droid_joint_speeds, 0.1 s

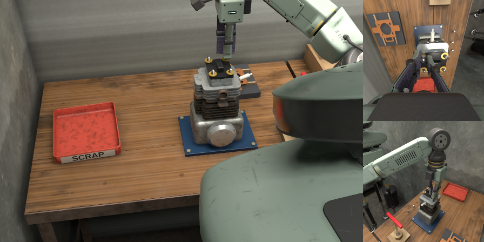R joints 48 114 -68 77 -70 115 -41, 742 -50 248, 0 0 -100, -98 19 0, 13. Torso joints 605. Base. Camera -133 288 846, 73 -19 -66, -26 -97 -2

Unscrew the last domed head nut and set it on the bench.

[-0.02, 0.03, -0.03, -0.06, 0.02, 0.00, -2.13, 0.93, -0.007, 0.000, 0.000, 0.00]
